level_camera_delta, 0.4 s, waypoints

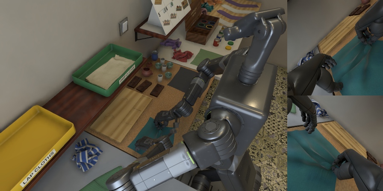R 98 1032 733, -4 100 -2, -95 -3 31, 0, tips 14 47 121, 20 58 125, 4 58 124, -12 53 121, -27 55 109. L 18 1013 578, -1 100 5, 76 4 -65, 59, tips 15 -10 124, 21 -83 126, 4 -84 126, -13 -84 121, -28 -86 109. Base. Camera 1047, 0 72 70, 100 0 0

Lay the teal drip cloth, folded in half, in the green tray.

R502504501500500499500t505526486i500480492m501492496r500499500l500499500 L502518500500500500503t500501500i500498500m500499500r500499500l501498500
